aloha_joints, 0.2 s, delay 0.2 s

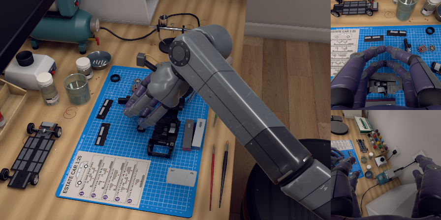R joints 60 34 -26 104 70 -82 62, 767 -113 426, 56 60 -57, 83 -42 38, 151, tips 22 -87 176, 22 87 176, -22 87 176, -22 -87 176. L joints 14 43 -20 122 -154 83 -57, 624 191 48, 61 3 -79, -2 -100 -5, 0, tips 22 8 176, 22 -9 176, -22 -10 176, -22 10 176. Torso joints 545. Camera 421 814 726, 14 -68 -72, -98 -18 -2
[0.247, 0.755, -0.354, 2.127, -2.693, 1.443, -0.991, 0.00, 0.022, 0.008, 0.176, 0.022, -0.009, 0.176, -0.022, -0.010, 0.176, -0.022, 0.010, 0.176, 1.054, 0.597, -0.459, 1.817, 1.218, -1.431, 1.089, 1.00, 0.022, -0.087, 0.176, 0.022, 0.087, 0.176, -0.022, 0.087, 0.176, -0.022, -0.087, 0.176, 0.545]

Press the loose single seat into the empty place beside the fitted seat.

[0.276, 0.746, -0.331, 2.145, -2.669, 1.497, -1.006, 0.00, 0.022, 0.006, 0.174, 0.022, -0.006, 0.174, -0.022, -0.006, 0.174, -0.022, 0.006, 0.174, 1.055, 0.596, -0.459, 1.816, 1.218, -1.431, 1.090, 1.00, 0.022, -0.087, 0.176, 0.022, 0.087, 0.176, -0.022, 0.087, 0.176, -0.022, -0.087, 0.176, 0.545]
